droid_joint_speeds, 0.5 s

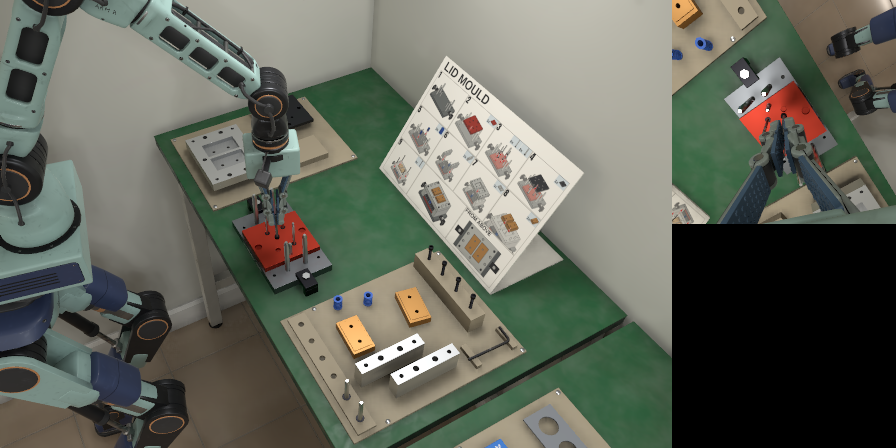R joints 8 21 -3 113 1 46 -93, 454 -84 128, -1 0 -100, -99 16 1, 3. Torso joints 335. Base. Camera 267 -964 1059, 23 64 -73, 95 -32 1

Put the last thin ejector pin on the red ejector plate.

[0.01, 0.10, 0.01, 0.04, 0.01, -0.15, 0.00, 1.00, 0.000, 0.000, 0.000, 0.000]
